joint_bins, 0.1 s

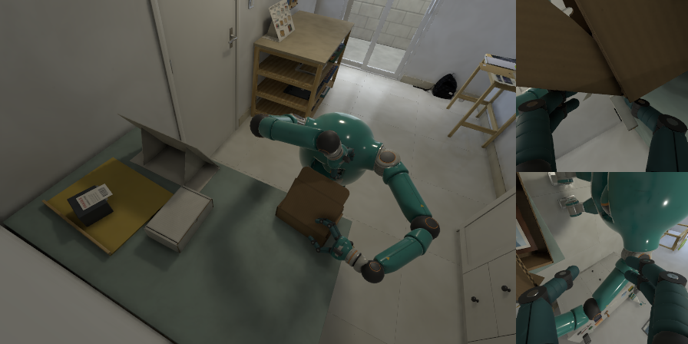R joints 147 47 -71 86 -26 91 95, 334 58 1118, -52 35 -78, -81 7 58, 66, tips 0 -42 146, 12 41 147, -12 41 147. L joints 103 64 -68 76 -13 75 60, 544 59 945, -34 -92 -19, 53 -2 -85, 66, tips 0 42 145, 12 -41 147, -12 -41 146. Torso joints 324. Base. Camera 1077 12 1794, -61 -25 -75, -46 88 7

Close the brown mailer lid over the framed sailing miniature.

127 127 128 124 129 129 128 133 128 128 128 128 128 128 128 128 128 128 128 128 128 128 128 128 134 128 128 128 128 128 128 128 128 128 128 128 128 128
